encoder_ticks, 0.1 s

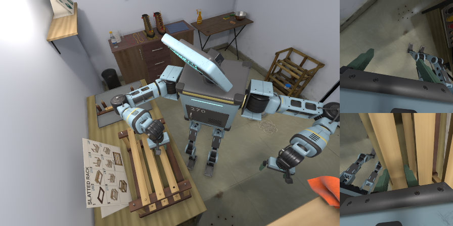R joints 105 46 -82 120 94 -97 33, 396 -183 258, 0 0 -100, 66 -75 0, 38. L joints 116 101 -116 134 -103 80 -145, 261 435 135, 0 0 -100, 0 -100 0, 110. Torso joints 483. Base. Camera 728 93 1084, -56 -31 -77, -38 92 -9
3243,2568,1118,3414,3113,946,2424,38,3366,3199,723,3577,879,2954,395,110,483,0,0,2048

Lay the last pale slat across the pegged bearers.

3230,2569,1112,3416,3099,955,2423,28,3366,3199,723,3577,879,2954,396,110,483,0,0,2048
